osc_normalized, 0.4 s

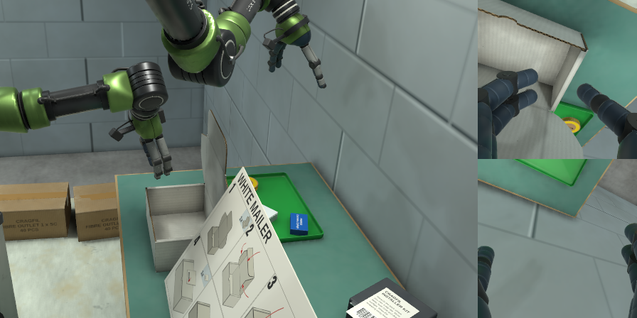R 725 -232 1160, 29 -9 -95, 32 95 1, 126, tips 0 -75 146, 12 74 147, -12 74 147. L 435 -26 975, 14 -14 -98, 56 83 -3, 39, tips 0 29 145, 12 -28 147, -12 -28 147. Base. Camera -459 -658 1585, 80 38 -47, 46 -89 6

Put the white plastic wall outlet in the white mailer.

[0.004, -0.001, -0.003, 0.000, 0.000, 0.000, -1.00, 0.000, 0.000, 0.000, 0.000, 0.000, 0.000, 0.000, 0.000, 0.000, 0.003, -0.001, -0.001, 0.000, 0.000, 0.000, 0.37, 0.000, 0.000, 0.000, 0.000, 0.000, 0.000, 0.000, 0.000, 0.000, 0.346, 0.106, -0.023]
